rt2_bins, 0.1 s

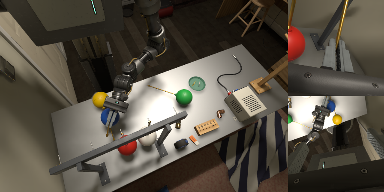R 383 -52 773, 0 0 -100, 0 -100 0, 110. L 438 4 202, 81 -54 -23, -47 -83 31, 5. Camera 677 86 915, -42 15 -90, 29 96 2

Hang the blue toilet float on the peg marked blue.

0 128 128 128 128 128 128 0 135 118 133 129 106 136 255
